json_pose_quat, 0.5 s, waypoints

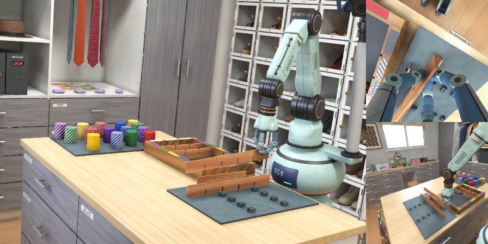R 321 82 133, 0 0 -100, 5 100 0, 0, tips 0 -9 145, 6 5 144, -4 4 145. Base. Camera 1700 1334 601, -60 -77 -20, -80 59 10
{"arm": {"position": [0.321, 0.082, 0.133], "rotation": [0.001, -0.024, -1.000, -0.001], "gripper": 0.000, "thumb": [0.000, -0.009, 0.145], "index": [0.006, 0.005, 0.144], "middle": [-0.004, 0.004, 0.145]}, "base": [0.000, 0.000, 0.000]}

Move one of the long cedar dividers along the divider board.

{"arm": {"position": [0.328, 0.180, 0.115], "rotation": [-0.032, -0.020, -0.999, 0.007], "gripper": 0.031, "thumb": [0.000, 0.016, 0.128], "index": [-0.022, -0.013, 0.118], "middle": [0.025, -0.014, 0.117]}}
